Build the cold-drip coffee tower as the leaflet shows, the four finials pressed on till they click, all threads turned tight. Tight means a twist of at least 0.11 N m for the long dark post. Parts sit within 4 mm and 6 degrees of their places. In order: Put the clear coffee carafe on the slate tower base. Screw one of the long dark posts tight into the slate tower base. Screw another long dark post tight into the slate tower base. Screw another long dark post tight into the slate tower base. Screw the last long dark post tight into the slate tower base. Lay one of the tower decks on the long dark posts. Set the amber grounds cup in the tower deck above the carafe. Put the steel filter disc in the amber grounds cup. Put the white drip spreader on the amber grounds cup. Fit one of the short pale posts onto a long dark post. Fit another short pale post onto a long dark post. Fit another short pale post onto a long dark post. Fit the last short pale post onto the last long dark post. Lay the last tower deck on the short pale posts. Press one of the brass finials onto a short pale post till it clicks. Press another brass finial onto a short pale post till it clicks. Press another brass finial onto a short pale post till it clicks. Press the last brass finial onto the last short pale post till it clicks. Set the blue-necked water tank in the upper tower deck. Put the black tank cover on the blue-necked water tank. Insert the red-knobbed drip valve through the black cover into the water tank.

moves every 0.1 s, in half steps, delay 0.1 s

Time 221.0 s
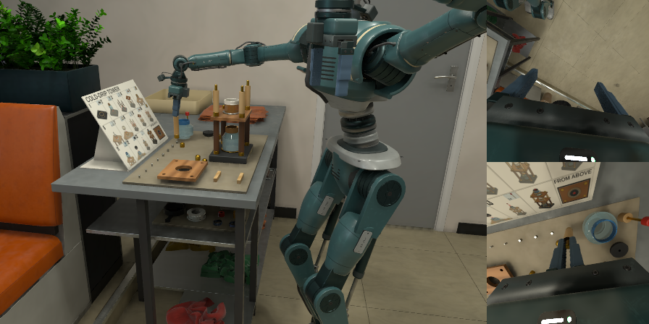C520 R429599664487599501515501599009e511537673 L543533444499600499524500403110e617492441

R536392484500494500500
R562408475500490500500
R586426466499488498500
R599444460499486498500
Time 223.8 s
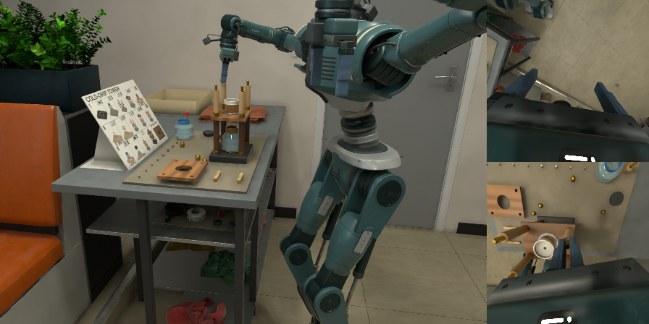C520 R481562644487599498488500599009e545524692 L543533444499600499524500403110e617492441

R500508500
R500508500
R500500500
hold
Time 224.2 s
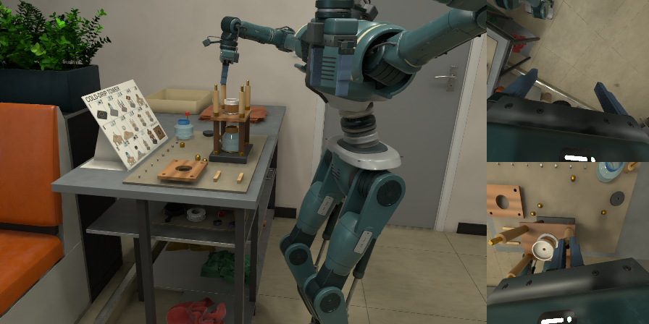C520 R481563644487599498488500599009e546524692 L543533444499600499524500403110e617492441

hold
hold
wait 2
R500500500500500500515
hold
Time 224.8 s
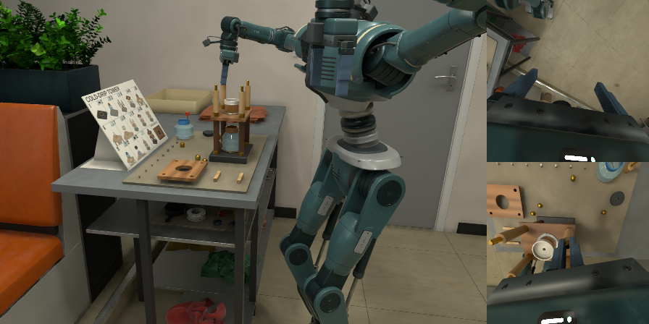C520 R481563644487599498488500599009e546524692 L543533444499600499524500403110e617492441

hold
hold
hold
hold
R500476500
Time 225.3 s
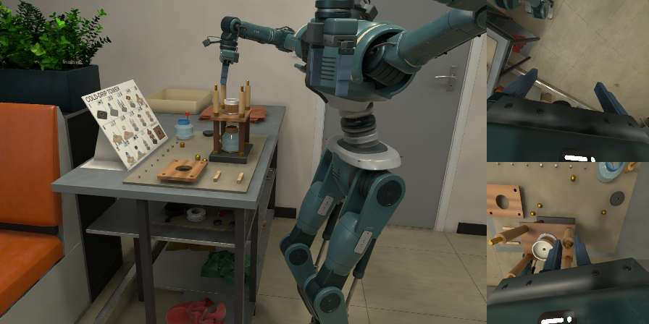C520 R481563644487599498488500599024e546524692 L543533444499600499524500403110e617492441

R500452500
R500448500
R500458500
R500476500
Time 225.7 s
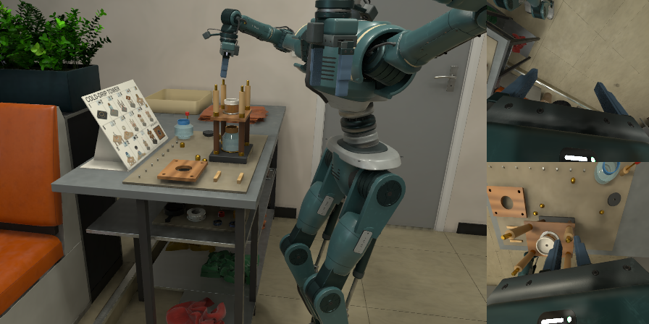C520 R481555644487599498488501599024e543524692 L543533444499600499524500403110e617492441

R500494500500500500500
hold
R500500500
hold
B501502499
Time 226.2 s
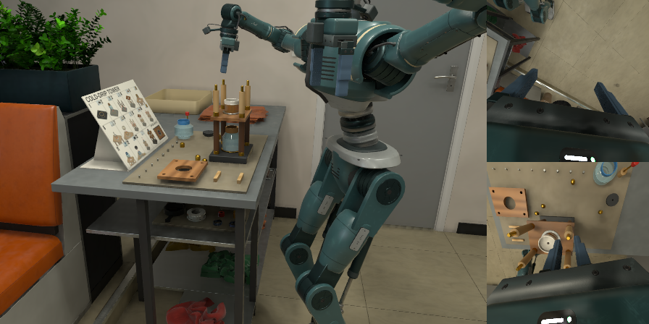C520 R481552644487599498488500599024e542524691 L543533444499600499524500403110e617492441

B502506497
B503510495
B504514493
B505518491
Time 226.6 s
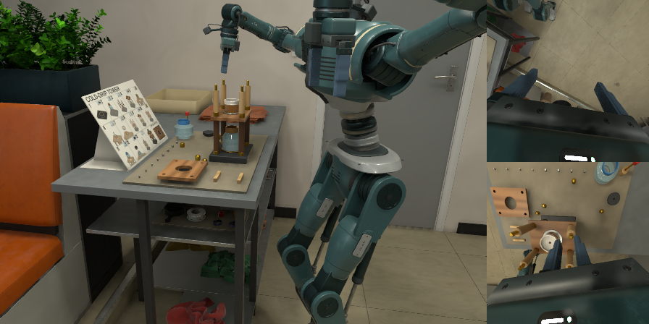C520 R482552642486599498489501599024e543524689 L542533442499600499523500403110e616492438

B506522489
B507525488
B508528487
B509531485
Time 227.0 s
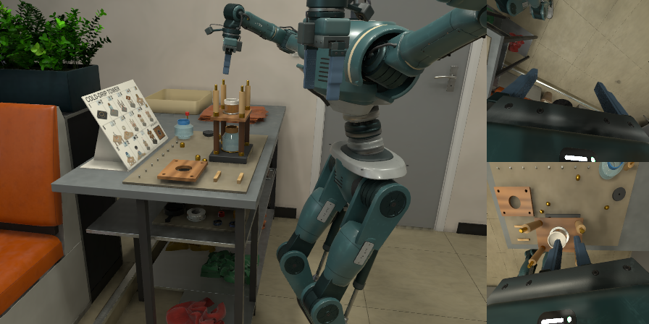C520 R484552635486599498493501600024e547524681 L537533433499600499519500402110e612492428

B510533484
B511534483
B511535483
B511537482
